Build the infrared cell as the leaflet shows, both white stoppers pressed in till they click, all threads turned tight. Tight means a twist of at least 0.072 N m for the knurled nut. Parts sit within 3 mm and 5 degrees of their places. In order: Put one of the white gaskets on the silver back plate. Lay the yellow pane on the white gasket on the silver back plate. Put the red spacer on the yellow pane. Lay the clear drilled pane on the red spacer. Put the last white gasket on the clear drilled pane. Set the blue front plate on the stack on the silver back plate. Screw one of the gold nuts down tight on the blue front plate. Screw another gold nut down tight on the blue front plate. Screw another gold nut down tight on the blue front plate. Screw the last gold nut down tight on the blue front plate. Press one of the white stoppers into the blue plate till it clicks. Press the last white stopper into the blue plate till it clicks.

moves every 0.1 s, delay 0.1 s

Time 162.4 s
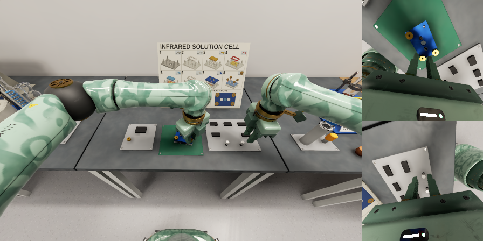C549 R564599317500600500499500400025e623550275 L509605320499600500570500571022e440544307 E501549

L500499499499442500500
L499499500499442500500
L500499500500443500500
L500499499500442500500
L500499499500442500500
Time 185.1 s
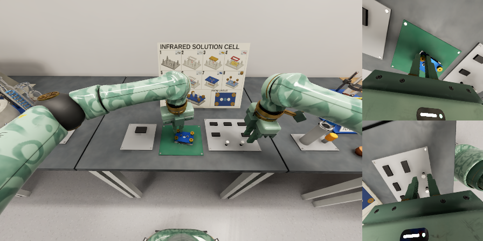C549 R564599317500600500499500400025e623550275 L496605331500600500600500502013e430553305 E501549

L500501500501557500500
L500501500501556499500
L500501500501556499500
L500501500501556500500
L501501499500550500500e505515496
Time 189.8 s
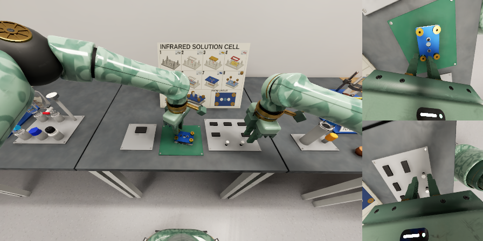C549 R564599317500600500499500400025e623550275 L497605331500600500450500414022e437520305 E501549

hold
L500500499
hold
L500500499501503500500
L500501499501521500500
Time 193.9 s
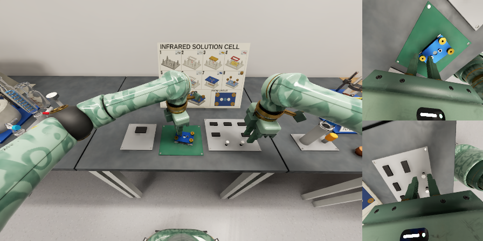C549 R564599317500600500499500400025e623550275 L497605331500600500555500416023e431559303 E501549

L499499499500442500500
L499499500499441500500
L500500500499442500500
L500499500499442500500
L500499499499441500500
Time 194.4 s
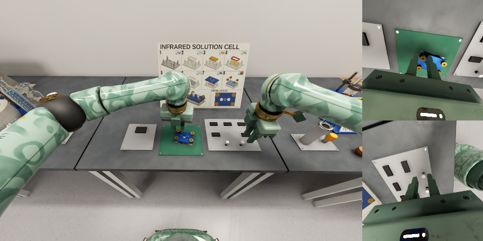C549 R564599317500600500499500400025e623550275 L496605331500600500599500512023e430551305 E501549

L500499499499442500500
L500500499500442500500
L500500500500442500500
L500499500499442500500
L500499499499442500500
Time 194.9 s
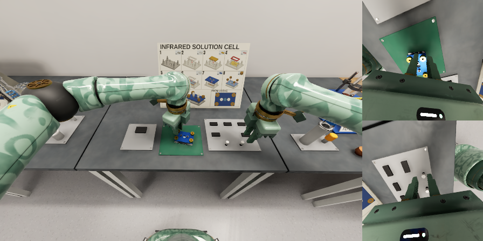C549 R564599317500600500499500400025e623550275 L496605331500600500533500595023e430543306 E501549

L500499499499442500500
L500499499499441500500
L500499500499442500500
L500499500500441500500
L500500500500442500500
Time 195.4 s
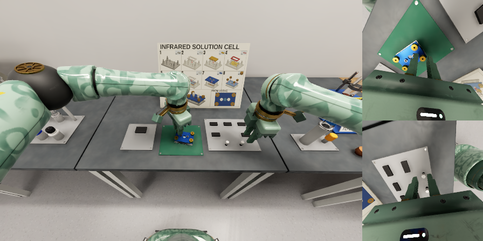C549 R564599317500600500499500400025e623550275 L497605330500600500429500570023e432534306 E501549

L500500499499442499500
L499499499499442499500
L499499500500443500500
L500499500500442500500
L500499499499443499500
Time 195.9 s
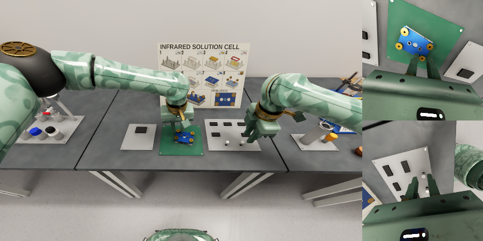C549 R564599317500600500499500400025e623550275 L496605330500600500406500467023e434525306 E501549

L500499500499450499500
L500499500500458500500
L500500499500471500500
L500499499500484500500
L499499500500493500500
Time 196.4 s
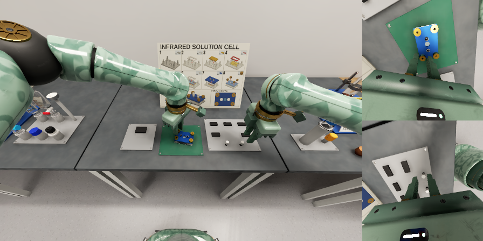C549 R564599317500600500499500400025e623550275 L496605330500600500448500415023e437519305 E501549

hold
hold
hold
L500500499500500500487
hold
hold
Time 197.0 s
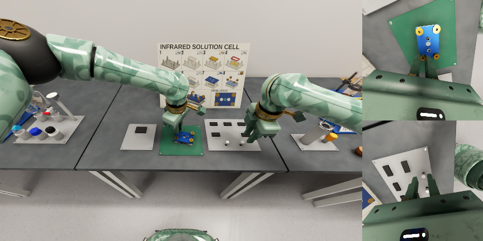C549 R564599317500600500499500400025e623550275 L496605330500600500449500414014e437519305 E501549

hold
L500500499500512500500
L500502499500532500500
L500502499500547500500
L500502499500554500500
L500502499500557500500
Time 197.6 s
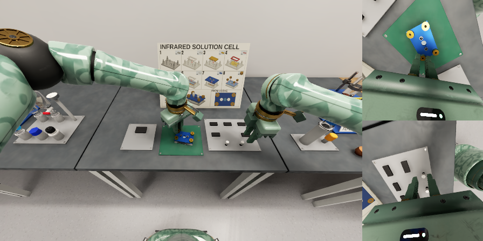C549 R564599317500600500499500400025e623550275 L496605331500600500413500451014e434525306 E501549

L500502498501558500500
L500502498501559500500
L500502498500559501500
L499502499500559501500
L499502499500559500500
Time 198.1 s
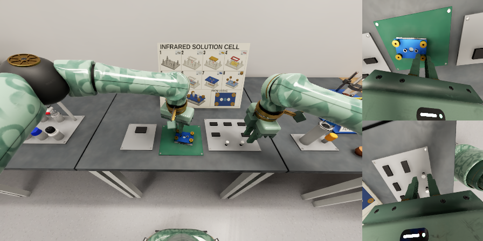C549 R564599317500600500499500400025e623550275 L497605330500600501418500557014e431535306 E501549

L499502499500558500500
L499501499501559501500
L499501500501559501500
L499501500500559500500
L499501500500559500500
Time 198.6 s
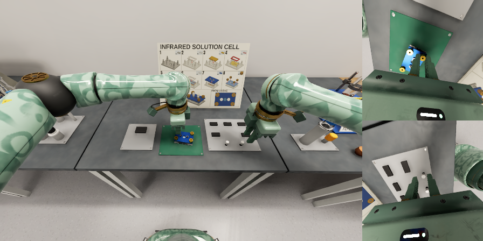C549 R564599317500600500499500400025e623550275 L496605330500600500515500599014e430543306 E501549

L500501500501558500500
L500501500501558500500
L500501500501559500500
L500501500501559499500
L500501500501559499500
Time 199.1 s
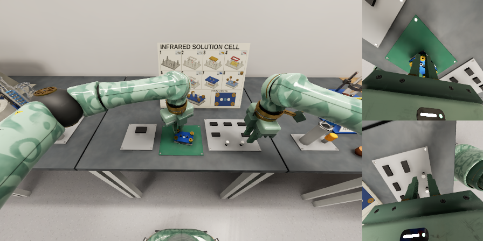C549 R564599317500600500499500400025e623550275 L496605331499600500596501529014e430551305 E501549

L501501500501558499500
L501501500501558499500
L501501500501558499500
L501501499501559500500
L501501499501554500500
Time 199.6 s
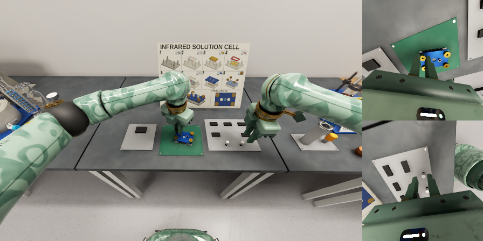C549 R564599317500600500499500400025e623550275 L496605331500600500568500427014e431559303 E501549

L501501499500547499500
L501500499500536499500
L501499498500523500500
L501499498500512500510
L501499499500504500509
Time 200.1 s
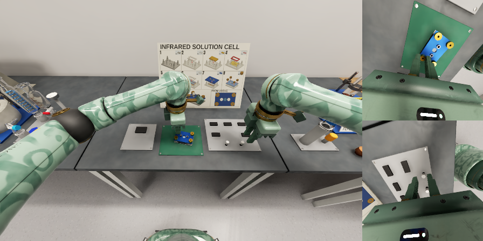C549 R564599317500600500499500400025e623550275 L496605331500600500506500400014e432562302 E501549

hold
hold
hold
hold
L500499499500479500500
L500499500500457500500
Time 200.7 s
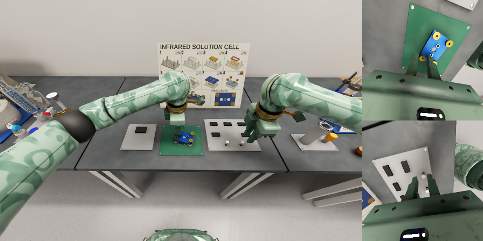C549 R564599317500600500499500400025e623550275 L497605331500600500518500402023e432561302 E501549

L500499500499447500500e497490503
L500499499499443500500
L500499499500442500500
L500499500500442500500
L500499500499442500500
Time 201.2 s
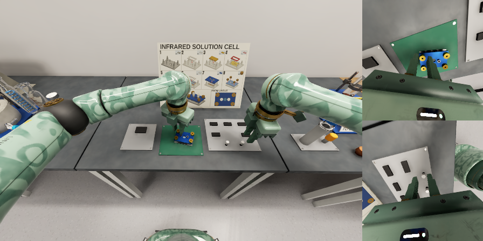C549 R564599317500600500499500400025e623550275 L497605331500600500595500468023e430554304 E501549

L500500500499442500500
L500500499499441500500
L499499499499442500500
L499499499500442500500
L500499500500442500500
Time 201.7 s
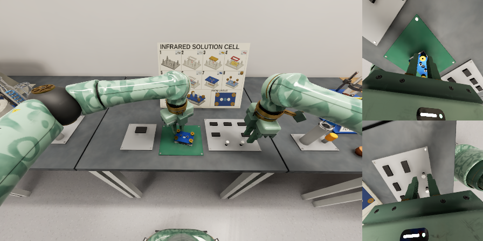C549 R564599317500600500499500400025e623550275 L497605330500600500570500571023e430546306 E501549

L500499500499442500500
L500499499499442500500
L500499499499442500500
L500500500499441500500
L500500500499442500500
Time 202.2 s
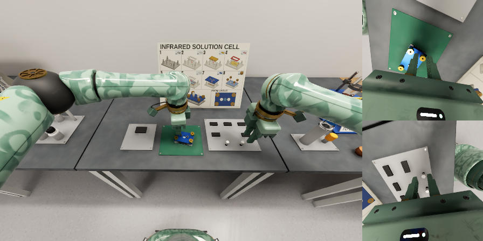C549 R564599317500600500499500400025e623550275 L497605331500600500466500594023e431537306 E501549

L500499499500442500500
L500499499500442500500
L500499500500442499500
L500499500499442499500
L500499499499442499500
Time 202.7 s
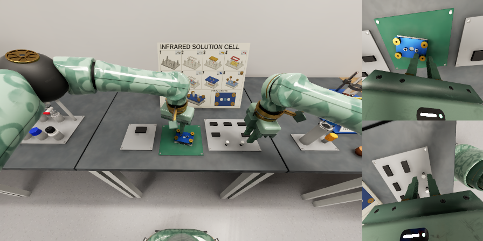C549 R564599317500600500499500400025e623550275 L497605330500600500401500511023e433528306 E501549

L500499500500442500500
L500499500500443500500
L500499500499449500500
L499500499499459499500
L499500499500471500500
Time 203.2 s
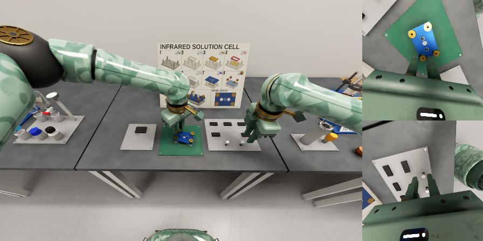C549 R564599317500600500499500400025e623550275 L497605330500600500437500423023e437520305 E501549

L500499499500484500500
L501499500500493500500
hold
hold
hold
L499499499500500500487
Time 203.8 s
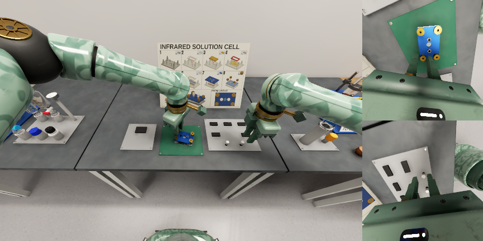C549 R564599317500600500499500400025e623550275 L497605331500600500449500414023e438519305 E501549

hold
hold
hold
L500500499501512500500
L501501499501532500500
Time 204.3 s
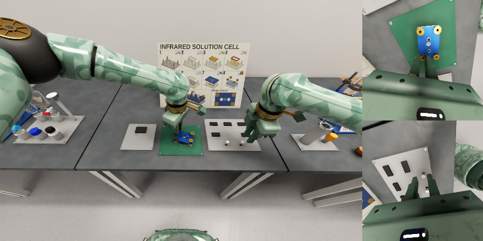C549 R564599317500600500499500400025e623550275 L496605330500600500443500418014e437519305 E501549

L501502499500547500500
L500502499500554500500
L500502499500558500500
L500502499500559500500
L500502499500559500500
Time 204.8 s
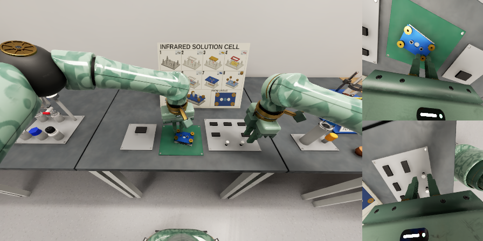C549 R564599317500600500499500400025e623550275 L497605331500600500400500505014e433529306 E501549

L501502499500558500500
L501502499500558500500
L501502499501559500500
L500501499501558500500
L500501499500559500500
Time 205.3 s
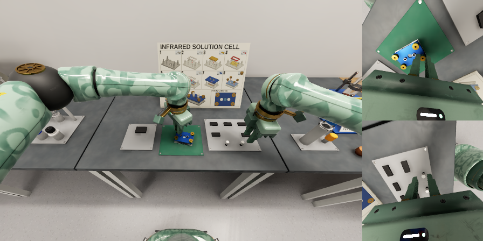C549 R564599317500600500499500400025e623550275 L497605331500600501460499592013e431538306 E501549

L500501499500559500500
L501501499501558500500
L501501499501559500500
L500501499500558500500
L500501499500558500500
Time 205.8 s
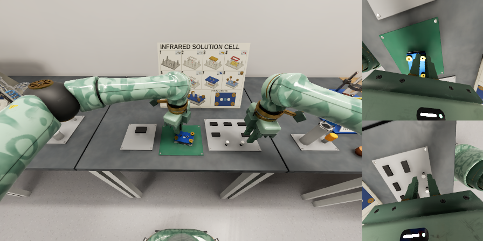C549 R564599317500600500499500400025e623550275 L497605330500600500565500576013e430546306 E501549

L500501499501559500500
L500501499501558499500
L500501499500558499500
L500501499500559500500
L500501499501559500500
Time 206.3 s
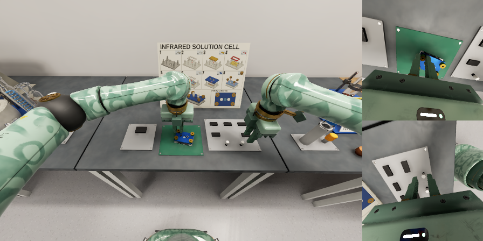C549 R564599317500600500499500400025e623550275 L497605330500600500597500474013e431554304 E501549

L500501499501558499500
L500501500500558499500
L500501500500555500500
L500501499501547500500
L500500499501536500500
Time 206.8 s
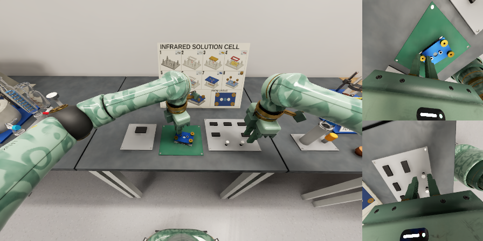C549 R564599317500600500499500400025e623550275 L496605331500600500527500404013e432561303 E501549

L500499499500523500500
L500499499500512500510
L500499499500504500509
hold
L500499500
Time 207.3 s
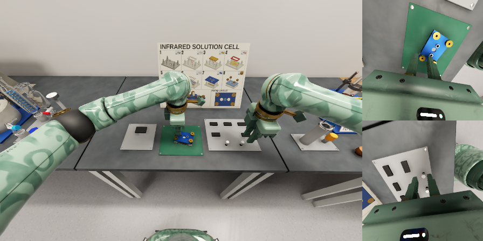C549 R564599317500600500499500400025e623550275 L497605331500600500505500400022e432562302 E501549

hold
hold
hold
L500500500500480500500
L500500500500460500500
L499499500499451500500
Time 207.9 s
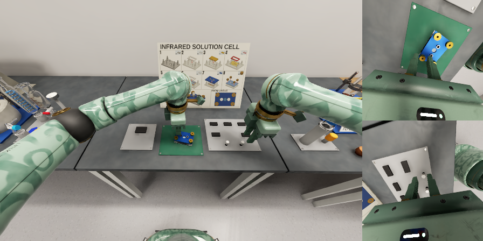C549 R564599317500600500499500400025e623550275 L497605331500600500526501403022e432560303 E501549

L500499499499447500500
L500499499500446500500
L500499499500445500500
L500499500499445500500
L500499500499446500500e498491502
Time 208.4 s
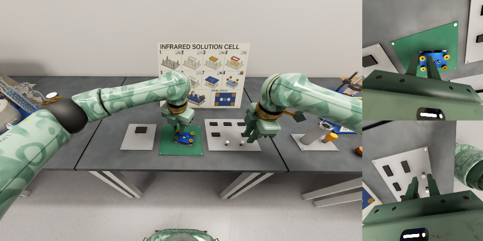C549 R564599317500600500499500400025e623550275 L497605331500600500596500471022e430552305 E501549

L500499499500446500500
L499500499500445500500
L499499500499446500500
L500499499499446500500
L501499499500445500500
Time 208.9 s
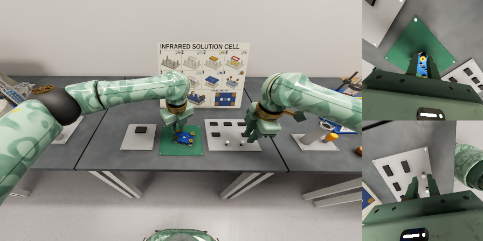C549 R564599317500600500499500400025e624550275 L496605330500600500574500568022e430545306 E501549

L500500499500445500500
L500499500499446500500
L500499500499446499500
L500499500500446500500
L500500499499446500500
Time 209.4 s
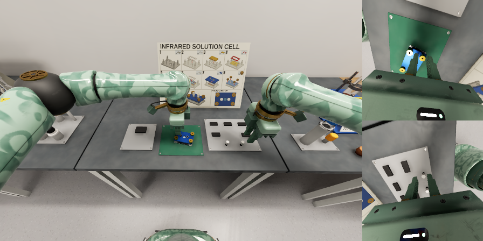C549 R564599317500600500499500400025e623550275 L496605330500600500478500598022e431537306 E501549

L500499499499452499500
L500499500500461500500
L500500500500473500500
L500499499500485500500
L500499499500493500500
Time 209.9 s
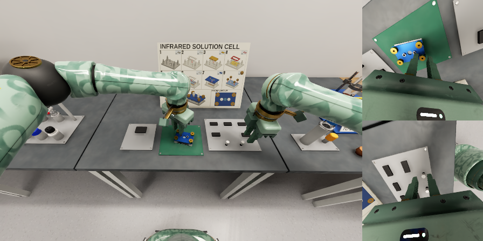C549 R564599317500600500499500400025e623550275 L497605330500600500419500558022e432532306 E501549

hold
hold
L500499500500501500484
hold
hold
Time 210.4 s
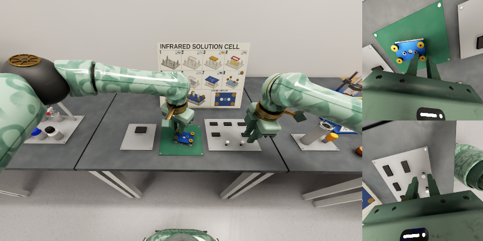C549 R564599317500600500499500400025e623550275 L497605330500600500417500556013e432532306 E501549

hold
L499500499500503500500
L499501499500519500500
L500501499500537500500
L500502499500547500500
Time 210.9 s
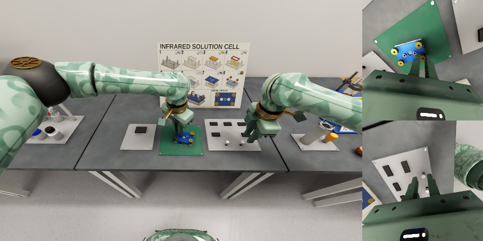C549 R564599317500600500499500400025e623550275 L497605330500600500436500577013e431535306 E501549

L500502499500551500500
L500502500501553500500
L500502500501554500500
L499503500500554500500
L499503500500554500500
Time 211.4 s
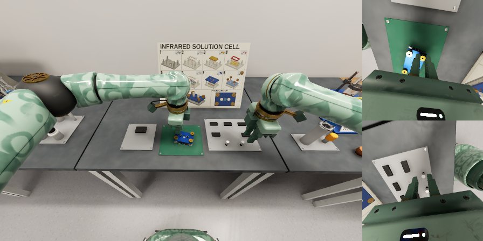C549 R564599317500600500499500400025e623550275 L497605330500600500531500595013e430543306 E501549

L500504500501553500500
L500505500501552500500
L500505500501545500500
L500506500501535500500
L500506500500526500500
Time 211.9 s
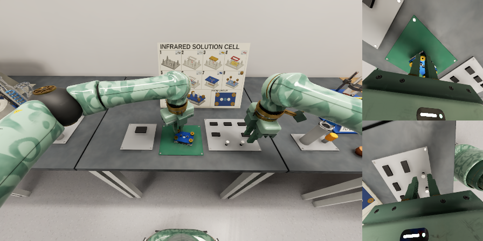C548 R564599317500600500499500400025e624550275 L497605331500600501593500537013e430549306 E501549

L500506500500519500500
L500506500500516500500
L500506500500516499500
L500506500500516499500
L500506500500516500500
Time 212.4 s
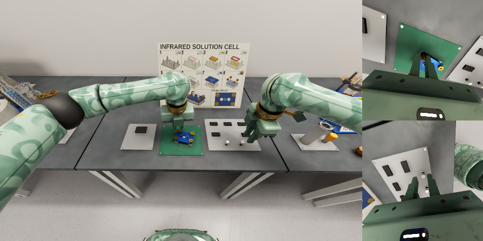C548 R564599317500600500499500400025e624550275 L497605331500600500600500505013e430551305 E501549

L500506500500516500500
L500506500500516500500
L500506500500515500500
L500506500500515500500
L500506500500516500500
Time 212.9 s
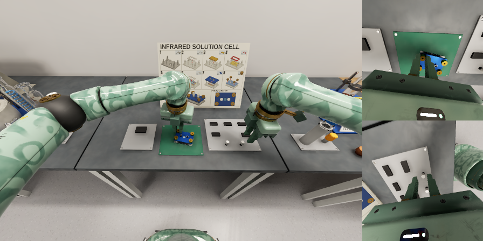C548 R564599317500600500499500400025e623550275 L497605331500600500598500478013e430553305 E501549

L500506500500516500500
L500506500500516500500
L500506500500515500500
L500506500500516500500
L500505500500516500500
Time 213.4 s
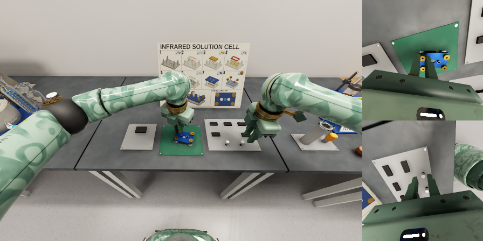C548 R564599317500600500499500400025e624550275 L497605331500600500585500448013e431555304 E501549

L500505500500516500500
L500505500500515500500
L500505500500511500500
L500500500500500500500
hold
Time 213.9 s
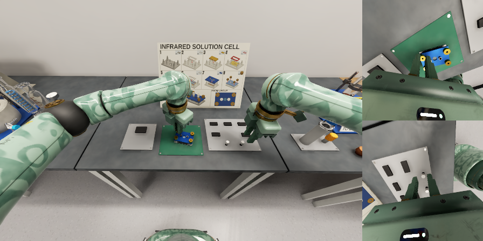C549 R564599317500600500499500400025e623550275 L496605331500600500574500433013e431556304 E501549

hold
hold
hold
L500500500500500500510
L500500500500500500509
hold
